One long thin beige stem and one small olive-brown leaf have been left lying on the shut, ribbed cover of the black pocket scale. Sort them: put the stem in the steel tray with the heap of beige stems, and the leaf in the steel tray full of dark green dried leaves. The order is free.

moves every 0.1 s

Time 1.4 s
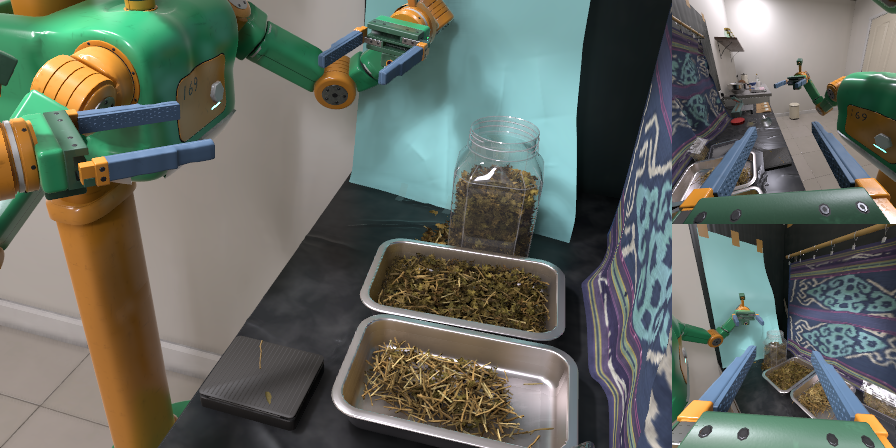C533 R463569402586507551550506414080e395605398 L502575462445507416416493554080e497603527

R499500501 L499500501
R505503501500501501500
R514507500501504502500
R523512498502507505500
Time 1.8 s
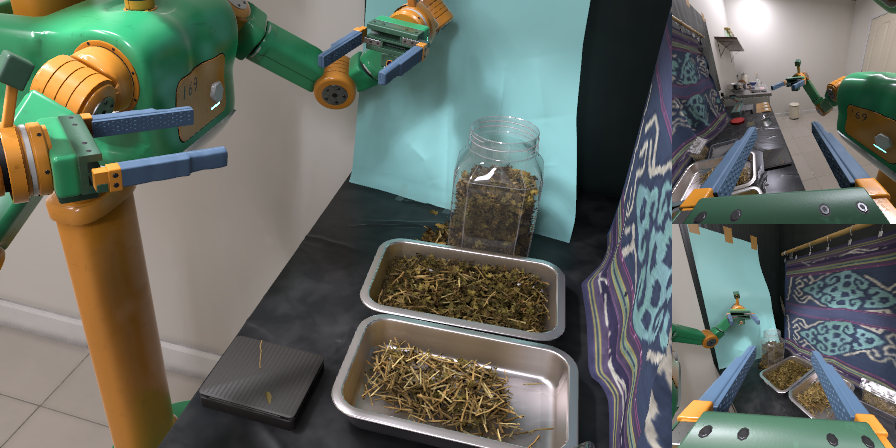C533 R468571402588508548547509412080e395605399 L502575462445507416416493554080e497603527

R530518494503510507500
R534522490503513509500
R534524487504515510500
R531525487504515511500
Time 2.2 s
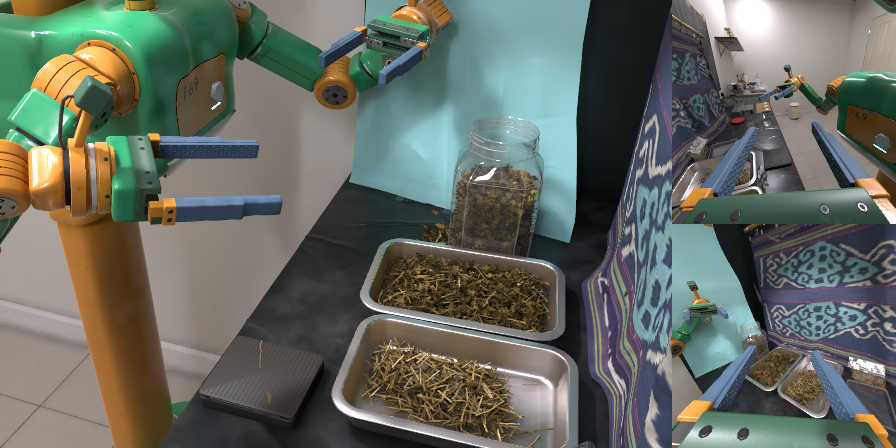C533 R482581397593518532528519406080e395604398 L502575462446507416416493554080e497603527

R529526487504515511494
R526527487504516510500
R524527488504516510494
R521527489504516511500
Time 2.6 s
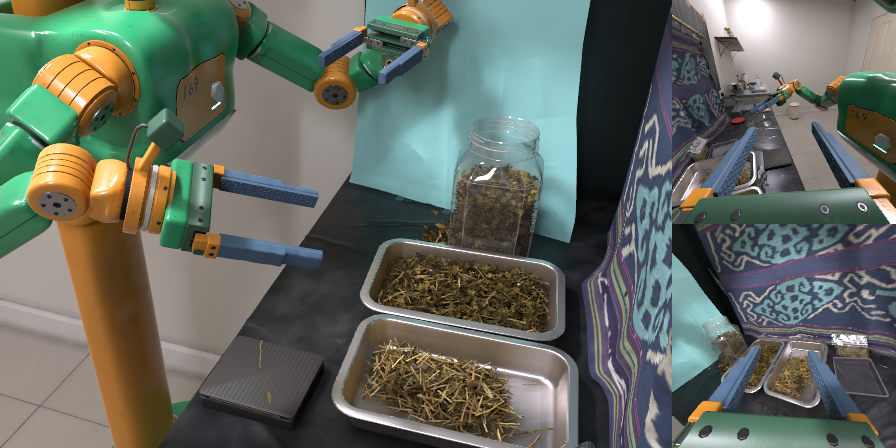C533 R494593391594532513504528404069e394600395 L502575462446507416416493554080e497603527

R518527490504516511494
R515528492504515511500
R513527494504515510495
R510527496503515510500
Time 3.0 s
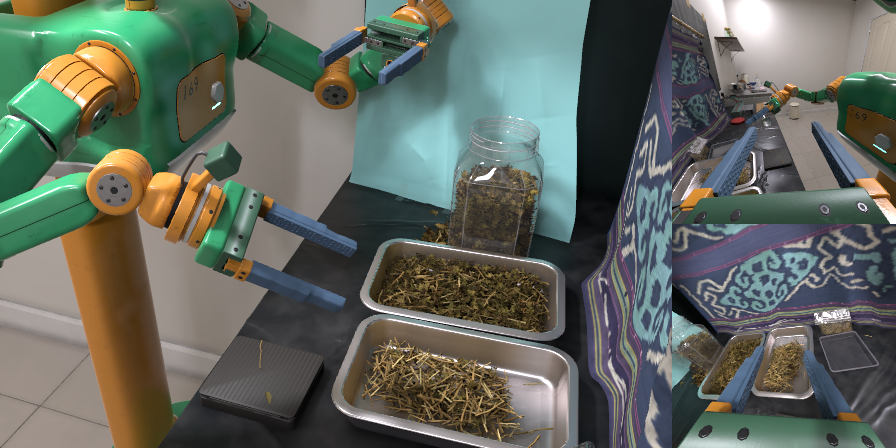C533 R501605388589546495478532408058e398593389 L502575462446507416416493554080e497603527

R507526497504515511495
R504523499504514510500
R500519501503512508500
R498517501502511507495e518485491
